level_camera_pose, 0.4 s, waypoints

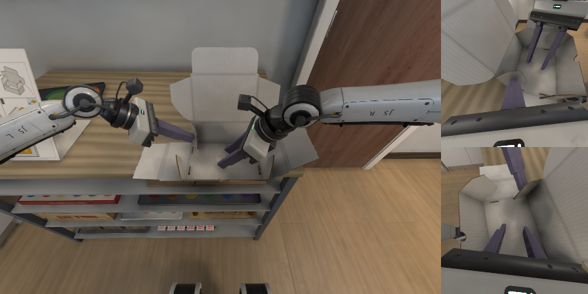R 17 404 317, -51 84 21, 37 0 93, 48. L -95 370 366, 70 67 26, 35 0 -94, 0. Base. Head 0 49. Camera 1243, 0 75 66, 100 0 0
R504601329449584521537500593048 L476592341570567526535500406000 B500500500 E500500

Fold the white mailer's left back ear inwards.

R505605329451585520537500593048 L480593342569567527537500407000 E501500
